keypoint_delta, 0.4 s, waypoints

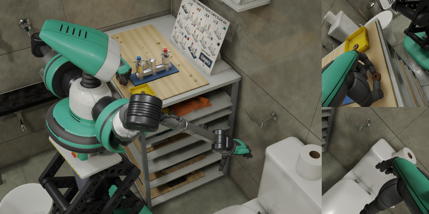R 233 1113 929, 0 100 0, 78 0 63, 96, tips 15 -12 123, 21 106 124, 4 106 125, -13 107 122, -28 104 102. L -243 1200 1536, 2 100 0, -60 1 80, 8, tips 18 -31 106, 18 -62 108, 6 -45 62, -10 -42 56, -22 -41 51. Base. Camera 2045, -2 67 75, 100 4 0

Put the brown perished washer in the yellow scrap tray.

R500500500 L499465500505499493496499505t501497499i501505498m500500500r500500500l501500501 B500500500
